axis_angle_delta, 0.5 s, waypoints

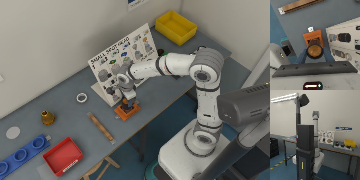R 445 171 100, 1 0 -100, 99 -16 0, 56. Base. Camera -60 553 1120, 43 -37 -83, -65 -76 1

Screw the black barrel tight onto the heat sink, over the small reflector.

position: 0.0 0.0 -0.1; rotation: 0.01 0.01 -1.00 63.6; gripper: 4.6
base: 0.0 0.0 0.0
